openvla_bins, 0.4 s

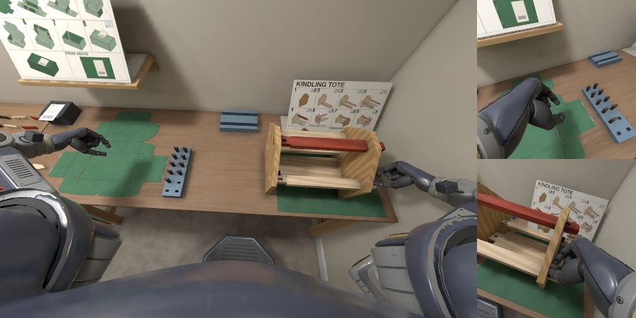R 466 72 587, -43 38 82, 8 -89 45, 0, tips 16 37 124, 17 55 125, 6 45 63, -10 43 56, -22 42 51. L -490 -36 635, 50 46 74, -6 87 -50, 9, tips 15 -30 125, 15 -63 126, 6 -44 75, -10 -40 66, -22 -39 60. Base. Head 4 60. Camera 1604, 0 -50 -87

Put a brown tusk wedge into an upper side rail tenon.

128 131 136 123 125 132 0 128 128 128 128 128 128 128 128 128 128 128 128 128 128 128 128 128 128 128 128 128 23 128 128 128 128 128 128 128 128 128 128 128 128 128 128 128 128 128 128 128 128
